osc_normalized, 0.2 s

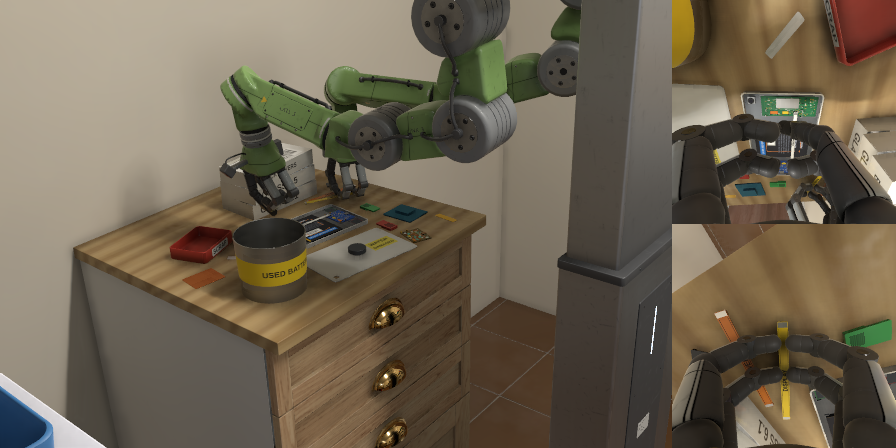R 561 -45 900, 2 2 -100, -91 41 -1, 3, tips 19 -10 130, 18 9 130, -18 10 130, -18 -9 130. L 522 215 971, -2 -13 -99, 99 -14 0, 0, tips 0 0 147, 18 -11 108, -18 -11 108, -18 11 108. Base. Camera -632 1231 1628, 63 -65 -41, -74 -67 -6

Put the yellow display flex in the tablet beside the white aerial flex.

[-0.029, 0.076, 0.041, -0.002, 0.000, 0.057, 1.00, 0.000, 0.000, 0.000, 0.000, 0.000, 0.000, 0.000, 0.000, 0.000, 0.000, 0.000, 0.000, 0.000, 0.000, 0.000, 0.000, 0.000, 0.000, 1.00, 0.000, 0.000, 0.000, 0.000, 0.000, 0.000, 0.000, 0.000, 0.000, 0.000, 0.000, 0.000, 0.000, 0.000, 0.000]
